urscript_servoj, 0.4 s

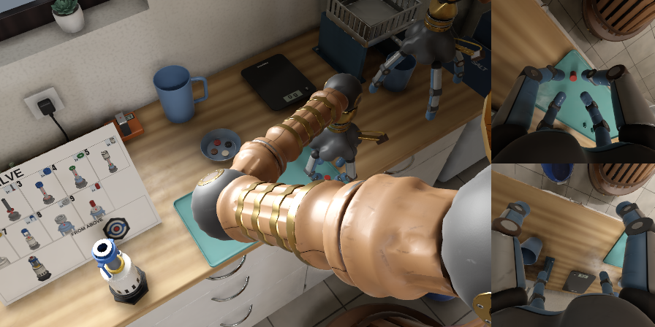R joints 99 61 -115 126 52 -89 -16, 424 -422 216, 0 0 -100, 64 77 0, 195, tips 0 -110 179, 109 0 179, 0 109 179, -109 0 179. L joints 9 48 -101 86 48 -80 74, 473 -149 74, 0 0 -100, -98 20 0, 52, tips 0 36 179, 35 0 179, 0 -36 179, -36 0 179. Torso joints 668. Camera 131 458 1050, 43 -39 -81, -72 -69 -5
servoj([1.7218, 1.0572, -2.0045, 2.1950, 0.9118, -1.5579, -0.2826]) # right
rq_move(0) # right
set_thumb([0.000, -0.110, 0.179]) # right
set_index([0.109, 0.000, 0.179]) # right
set_middle([0.000, 0.109, 0.179]) # right
set_ring([-0.109, 0.000, 0.179]) # right
servoj([0.1552, 0.8364, -1.7585, 1.5074, 0.8357, -1.3885, 1.2887]) # left
rq_move(187) # left
set_thumb([0.000, 0.036, 0.179]) # left
set_index([0.035, 0.000, 0.179]) # left
set_middle([0.000, -0.036, 0.179]) # left
set_ring([-0.036, 0.000, 0.179]) # left
set_torso([0.668])

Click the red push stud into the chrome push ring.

servoj([1.7226, 1.0576, -2.0041, 2.1946, 0.9128, -1.5573, -0.2838]) # right
servoj([0.1593, 0.8327, -1.7621, 1.5041, 0.8288, -1.3795, 1.2857]) # left
set_index([0.036, 0.000, 0.179]) # left
set_middle([0.000, -0.035, 0.179]) # left
